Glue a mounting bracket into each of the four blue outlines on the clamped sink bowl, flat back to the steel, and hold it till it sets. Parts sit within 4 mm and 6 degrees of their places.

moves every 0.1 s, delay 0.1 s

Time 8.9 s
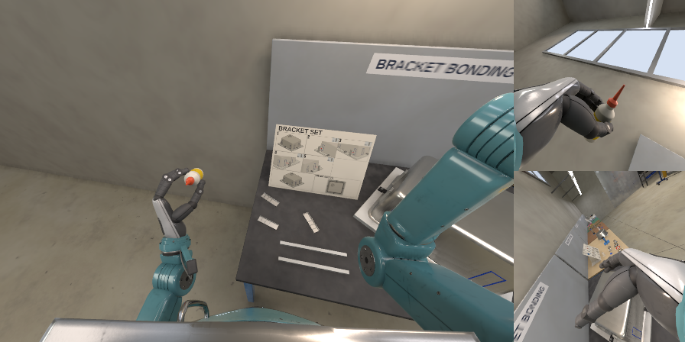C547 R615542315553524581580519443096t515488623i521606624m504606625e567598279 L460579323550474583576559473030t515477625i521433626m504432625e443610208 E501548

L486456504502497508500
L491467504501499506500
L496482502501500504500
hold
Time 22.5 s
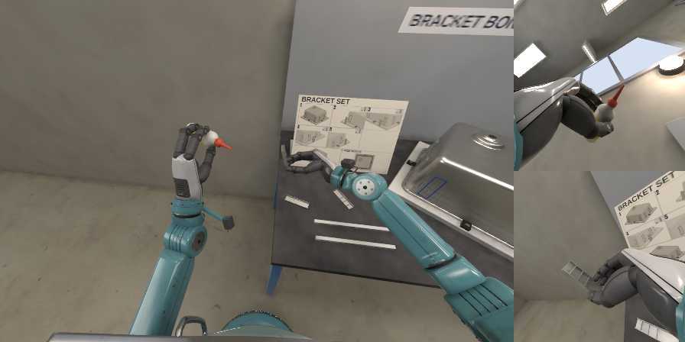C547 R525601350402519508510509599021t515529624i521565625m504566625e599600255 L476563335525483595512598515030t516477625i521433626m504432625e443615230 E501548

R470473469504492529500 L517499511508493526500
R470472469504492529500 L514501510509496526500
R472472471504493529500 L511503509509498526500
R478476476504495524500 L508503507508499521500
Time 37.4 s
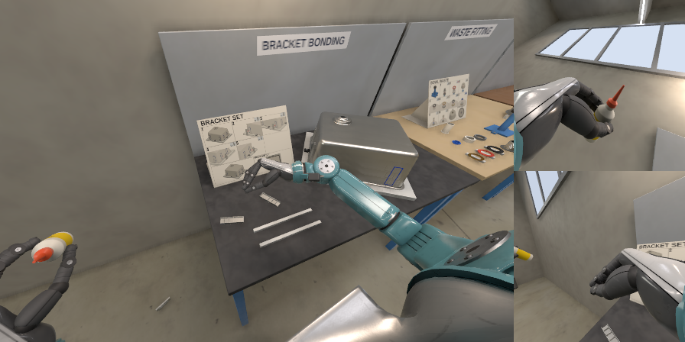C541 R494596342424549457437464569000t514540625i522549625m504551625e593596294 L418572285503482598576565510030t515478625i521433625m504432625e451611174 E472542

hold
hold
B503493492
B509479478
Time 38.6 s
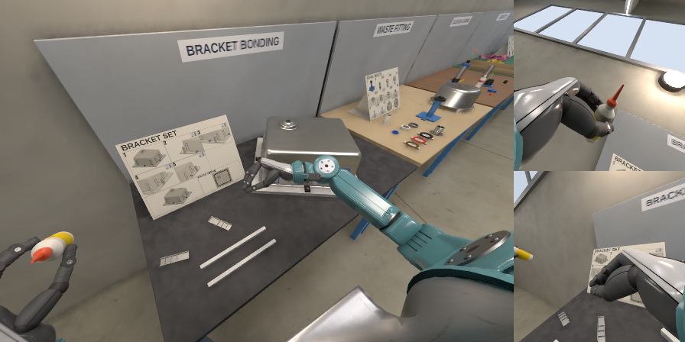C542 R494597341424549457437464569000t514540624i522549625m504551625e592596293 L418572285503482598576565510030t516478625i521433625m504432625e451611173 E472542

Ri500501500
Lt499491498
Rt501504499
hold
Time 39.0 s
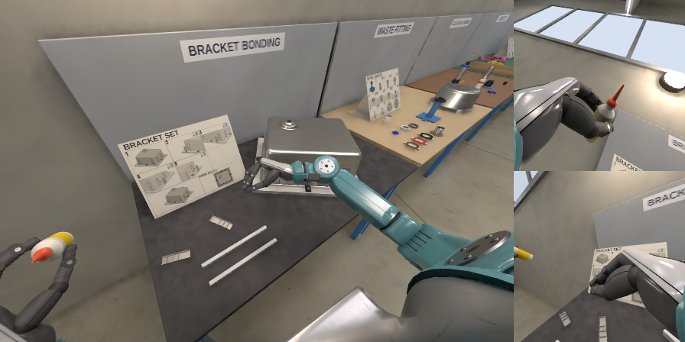C541 R494597342424549457437464569000t514541624i522549625m504551625e593596294 L418572285503482598576565510030t515478625i521433625m504432625e451611174 E472542

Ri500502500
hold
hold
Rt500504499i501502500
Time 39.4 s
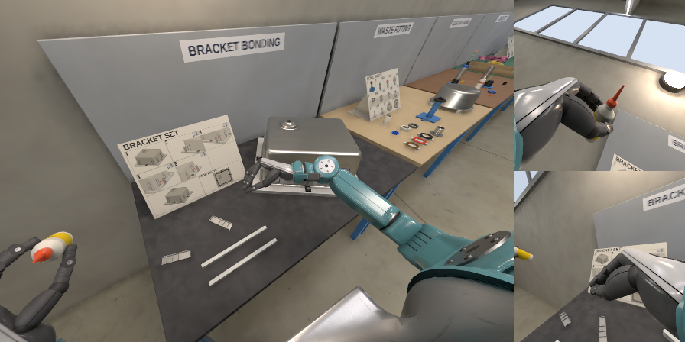C541 R494596342424549457437464569000t513541624i522549625m504551625e593596294 L418572285503482598576565510030t515478625i521433625m504432625e451611174 E472542

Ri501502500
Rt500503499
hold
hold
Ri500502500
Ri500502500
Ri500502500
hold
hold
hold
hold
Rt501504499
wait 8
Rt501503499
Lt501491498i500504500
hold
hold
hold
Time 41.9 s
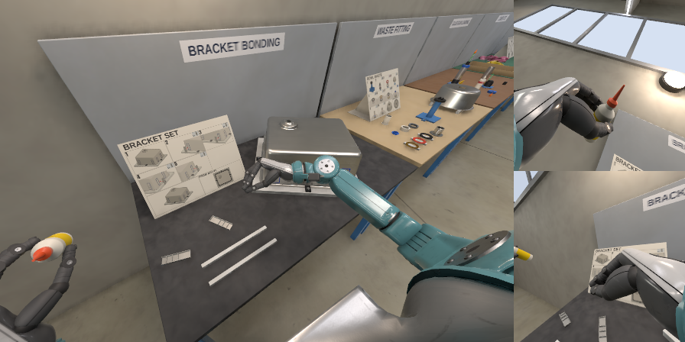C541 R494596342424549457437464569000t513540624i522549625m504551625e593596294 L418572285503482598576565510030t515477624i521433626m504432625e451611174 E472542

hold
hold
R499504502496501495500t500502499i501504501m500501500
R498508505491502490500t500492500i502512502m500509501
R497513507488504484500t500479501i501525502m500521503
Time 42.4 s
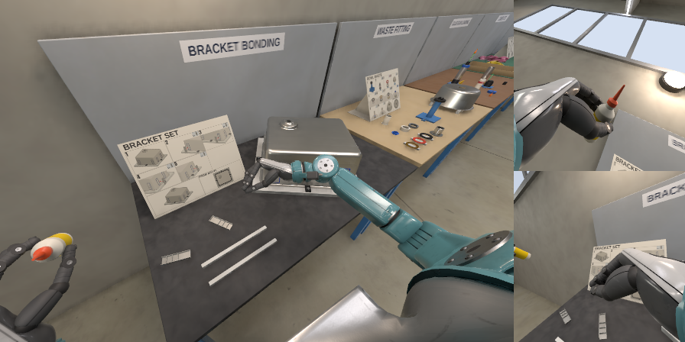C541 R494598342427552455436473572000t513539624i522551626m504553625e594593297 L418572285503482598576565510030t515477624i521433626m504432625e451611174 E472542

R495517508486506480500t501475500i500528500m500521500
R493518508486508478500m500513499
R492518508488510477500t501492499m500509498
R490518508490512476500m500505500
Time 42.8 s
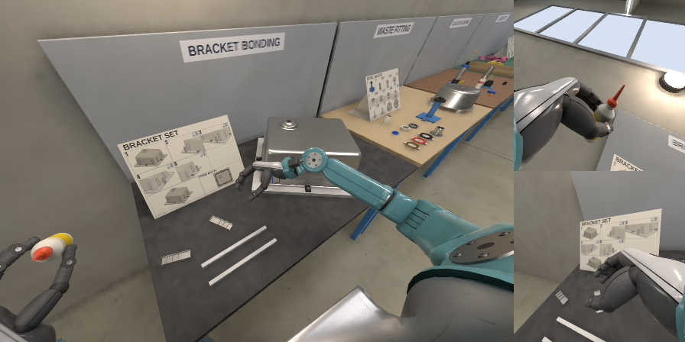C541 R492606346440563450442509581045t514516624i522578626m504574625e592586306 L418572285503482598576565510030t515477624i521433626m504432625e451611174 E472542

R489518507492513476500i499500500
R487519506494514476500
R485520505496515476500t500501500
R484521504499516477500i500499500
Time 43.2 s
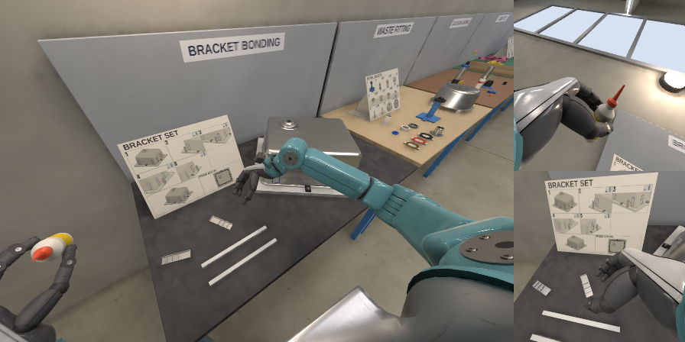C541 R487615349456577454467534588047t515515624i521578626m504577626e580585315 L418572285503482598576565510030t515477624i521433626m504432625e451611174 E472542

R483521503501517477500
R481523502503517477500
R479525501505517478500
R478527499507517479500
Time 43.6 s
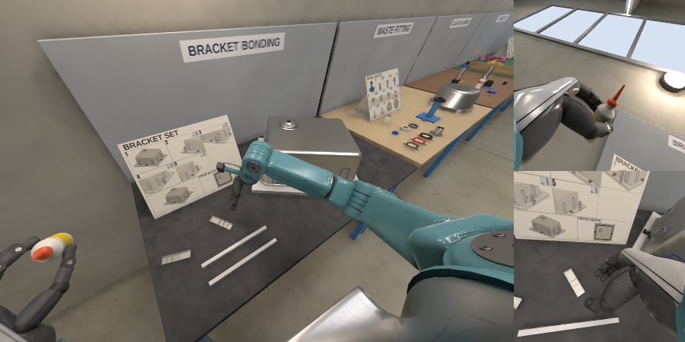C541 R480626350474590466503536593046t515516624i521577626m504577626e560587319 L418572285503482598576565510030t515477624i521433626m504432625e451611174 E472542

R477528497510517480500
R475531496513516482500
R475532495516515485500
R479529494516512489500
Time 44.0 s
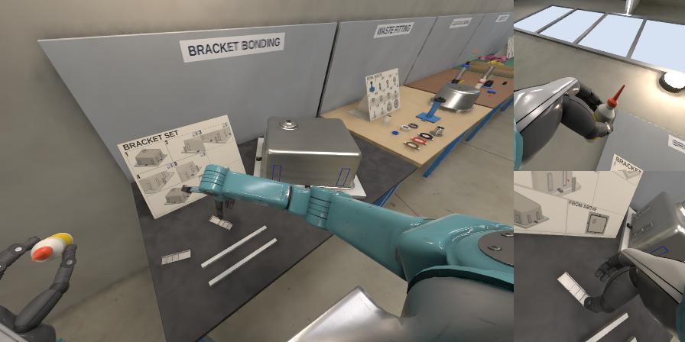C541 R470639350493599487533514593046t515516624i521577626m504577626e537588315 L418573285503482598576565510030t515477624i521433626m504432625e452611174 E472542

R485522494513508492500
R492513496507504496500
hold
R500502500
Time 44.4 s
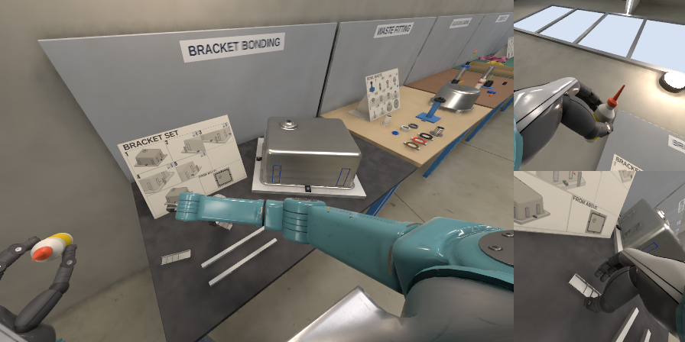C541 R466645349500600500541500591046t515516624i521577626m504577626e527589310 L418572285503482598576565510030t515477624i521433626m504432625e451611174 E472542

hold
Rt500502501i500496500m500497500
R500502500500500500500t501502500i500497499m500499499
R499504500t501506499i499495499m500497499
R499506500t500501500i500499500m500499500
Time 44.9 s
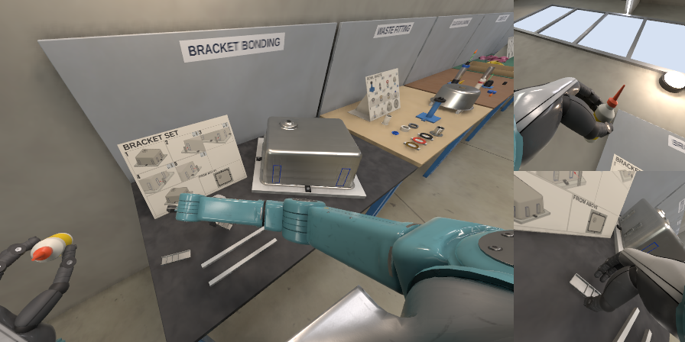C541 R466645349500600500541500591042t515518624i521574625m504575625e527590310 L418572285503482598576565510030t515477624i521433626m504432625e451611174 E472542

R499506501t500504500i500497500m500498500
R499505501500501500500t500500501i500501500
R499505501t500503500i500498500
R500505500t500499500i500501500
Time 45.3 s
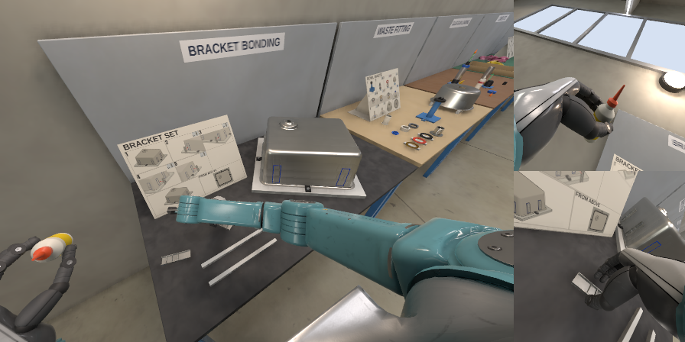C541 R466648350500600500542500591037t515521624i521572625m504573625e526590309 L418572285503482598576565510030t515477624i521433626m504432625e451611174 E472542

R500505500
R500505500
R500505500 Li500505499
R500504500
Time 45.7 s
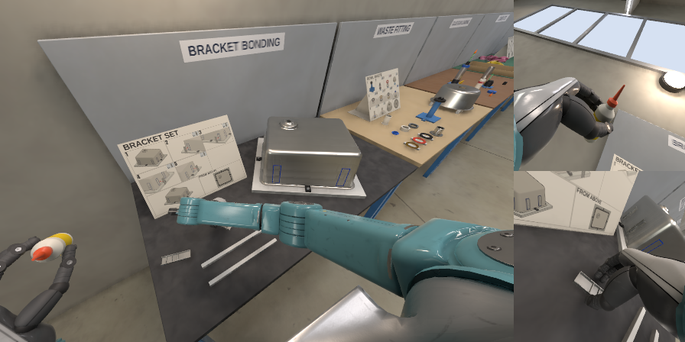C541 R466650350500600500542500591038t515520624i521573625m504573625e526590308 L418572285503482598576565510030t515477624i521433626m504432625e451611174 E472542

R500503500
R500503500
R500503500
R500504500
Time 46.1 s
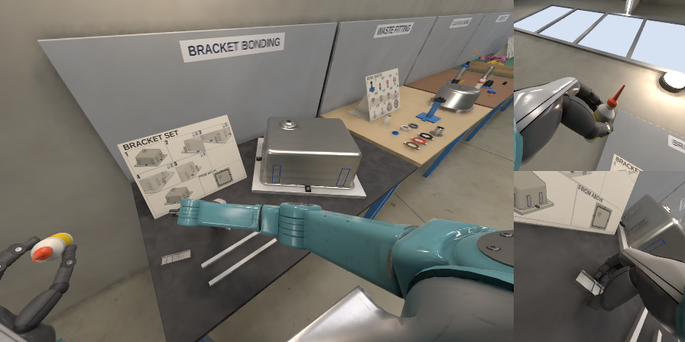C541 R466651350500600500542500591038t515520624i521573625m504573625e525591308 L418572285503482598576565510030t515477624i521433626m504432625e451611174 E472542

R500500500
Rt500501500
Ri500501500
hold
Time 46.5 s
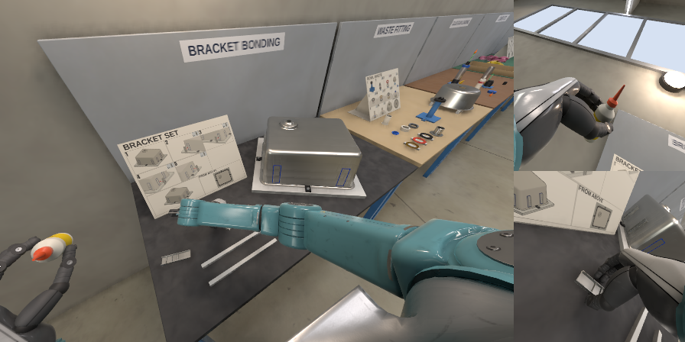C541 R466651350500600500542500591038t515521624i521573625m504573625e525591308 L418572285503482598576565510030t515477624i521433626m504432625e451611174 E472542

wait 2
Rt500504500i500496500m500496500
hold
Rt500504500i500496500m500496500
Rt500504500i500496500m500496500
Ri500496500m500496500
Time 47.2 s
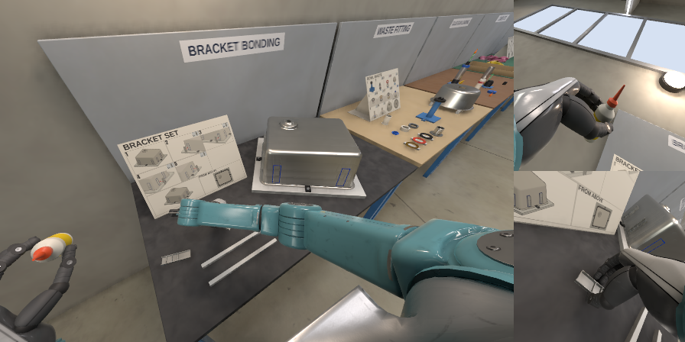C541 R466651350500600500542500591029t515525624i521569625m504569625e525591308 L418572285503482598576565510030t515477624i521433626m504432625e451611174 E472542

Rt500504500i500496500m500496500
Rt500504500i500496500m500496500
Rt500499500i500496500m500501500
Rt500503499i500499500m500500499
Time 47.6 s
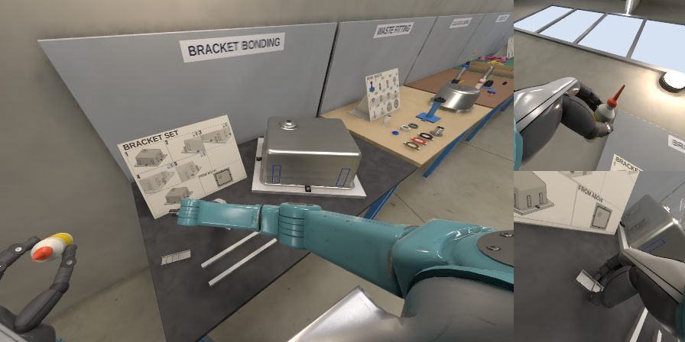C541 R466651350500600500542500591023t515527625i521565625m504565625e525591308 L418572285503482598576565510030t515477624i521433626m504432625e451611174 E472542

Rt501509498i500496499m500498499
Rt501514496i500494498m500496499
Ri500493498
Rt501513497i499492498m500495499
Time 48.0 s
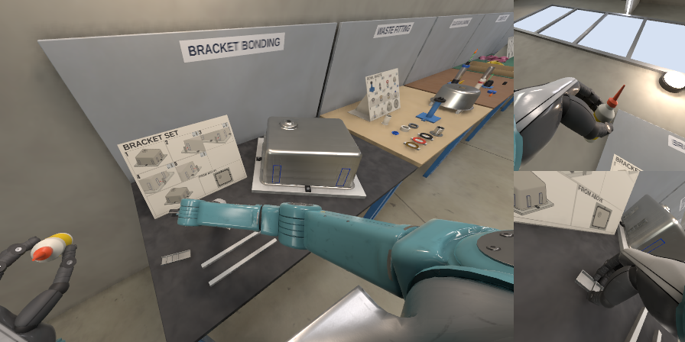C541 R466651350500600500542500591022t515529624i521565625m504565625e525591308 L418572285503482598576565510030t515477624i521433626m504432625e451611174 E472542

Rt501512497
hold
Lt501492499i500506498
hold
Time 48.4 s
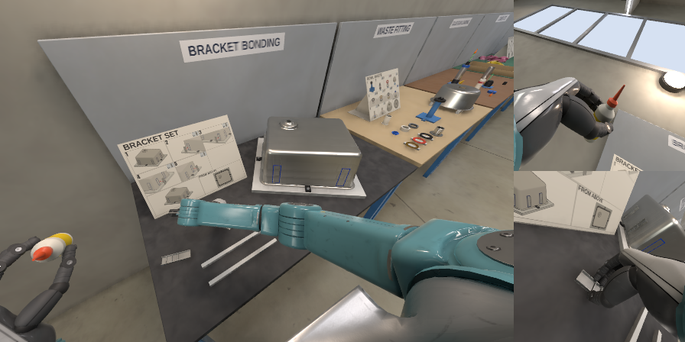C541 R466651350500600500542500591021t515529624i521565625m504565625e525591308 L418572285503482598576565510030t515477624i521433626m504432625e451611174 E472542

R500499499
R500495499
R501489500
R500481501
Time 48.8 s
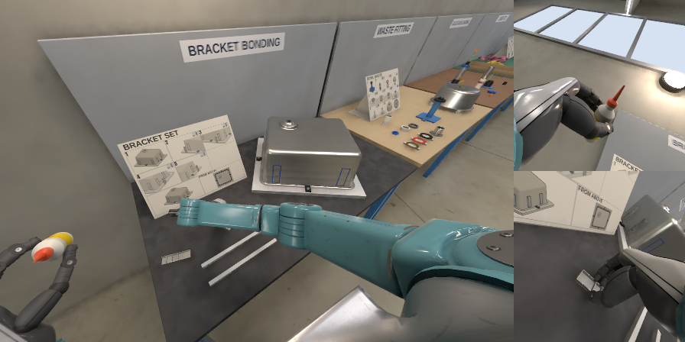C541 R466650349500600500542500591021t515529624i521565625m504565625e526590309 L418572285503482598576565510030t515478625i521434625m504432625e451611174 E472542

R500477501500498504500
R502476501498493514500
R505477500496489521500
R506477500496487524500
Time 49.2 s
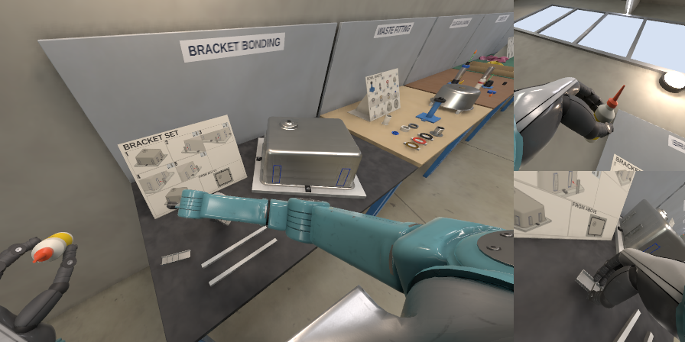C541 R466640350487599498535507593021t515529624i521565625m504565625e539592313 L418573285503482598576565510030t515478625i521434625m504432625e451611174 E472542

R505476499496486525500e553502507
R504475498495486525500
R503474497494487525500 L501499502500499502500
R502474495494487525500 L503498507499497508500
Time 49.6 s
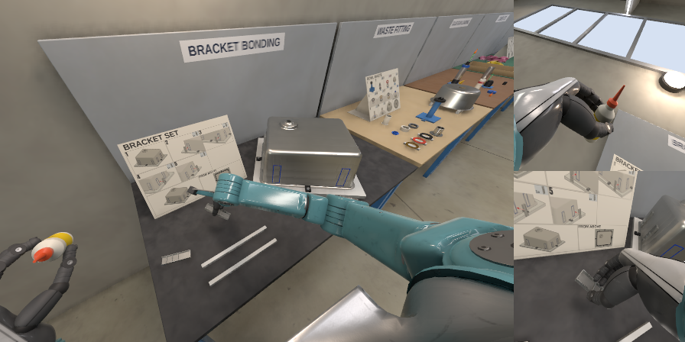C541 R467629348454588486510521597021t515529624i520565625m504565625e560592314 L418573285503482598575565510030t515478625i521434625m504432625e451611174 E472542

R501473494494487526500 L505497512499494514500
R500472492493488526500 L508496517498492520500
R500471491492488525500 L510495521497491524500
R499471489492488525500t500512497e525493497 L510495523497491526500
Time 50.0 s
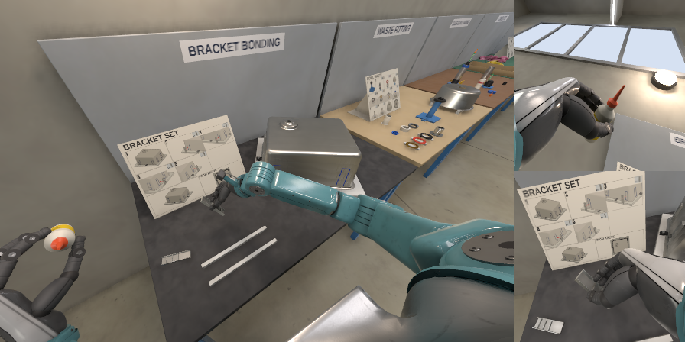C541 R466618345432567470486528595021t515529624i520565625m504565625e571592312 L420571290498484599561578514030t515478625i521434625m504432625e449613179 E472542

R498470487492489526500 L510495522498491526500
R498469485491491526500 L511495522497491526500
R497469483491492526500 L512494522497491526500
R496469481492493527500 L511495522498491526500
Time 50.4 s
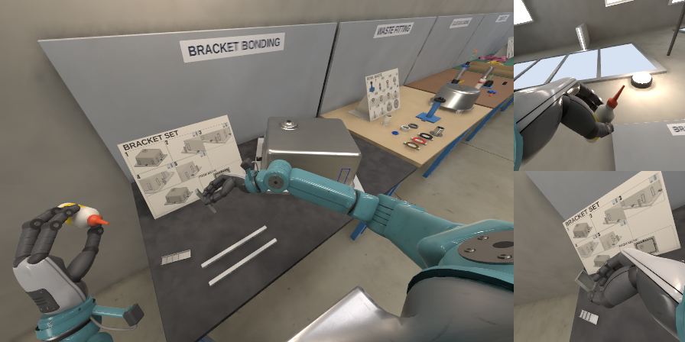C541 R465602338418529450457528586021t515529624i520565625m504565625e581590310 L425569301489486598519597516030t515478625i521434625m504432625e441615191 E472542

R496470480492495527500 L511495522498491526500
R496470479492497528500 L511495521498491526500
R495471477493499528500 L511496521498492526500
R495473477494501528500 L511497521498492526500
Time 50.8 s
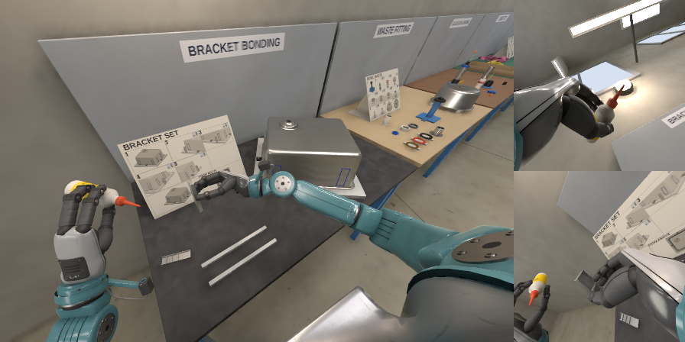C541 R463587329418490444443516580021t515529624i520565625m504565625e577601298 L429567311482482597478597514030t515478625i521434625m504432625e434615199 E472542

R496477480495502527500 L510497519498492524500
R498483484497502522500 L508497514499493519500
R498488490498502515500 L505498509499496513500
R499494495499501508500 L502499505499498507500
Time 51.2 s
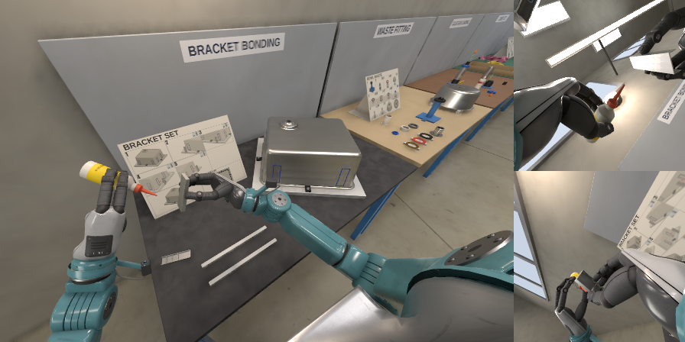C541 R462577321426459447442501582021t515529624i520565625m504565625e565613280 L433565318477477595448585508030t515478625i521434625m504432625e429614205 E472542

hold
hold
hold
L509506497
